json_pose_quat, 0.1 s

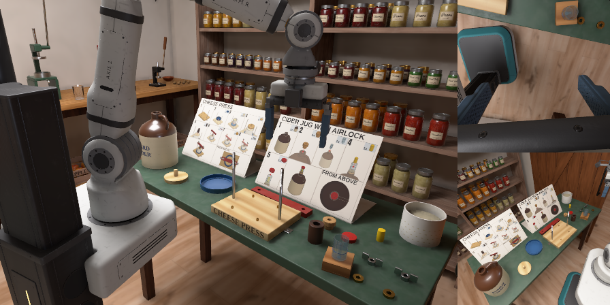R 204 -415 1151, 0 0 -100, 0 -100 0, 110. Base. Camera -477 -605 1378, 83 43 -36, 46 -89 0
{"arm": {"position": [0.204, -0.415, 1.151], "rotation": [0.000, -1.000, 0.000, 0.000], "gripper": 0.110}, "base": [0.000, 0.000, 0.000]}

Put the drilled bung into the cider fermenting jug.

{"arm": {"position": [0.203, -0.415, 1.151]}, "base": [0.032, 0.001, -0.025]}
